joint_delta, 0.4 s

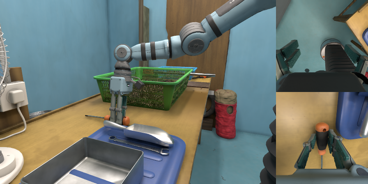R joints 35 39 41 -138 81 -163, 426 -491 26, 14 13 -98, 72 67 19, 33. L joints 66 0 45 0 -110 0, 552 212 200, 0 0 -100, 0 -100 0, 120. Torso joints 322. Camera 571 84 269, -34 -91 -24, -93 36 -1

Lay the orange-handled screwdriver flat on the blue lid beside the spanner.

R452530679536600602467 L500500499500501500500
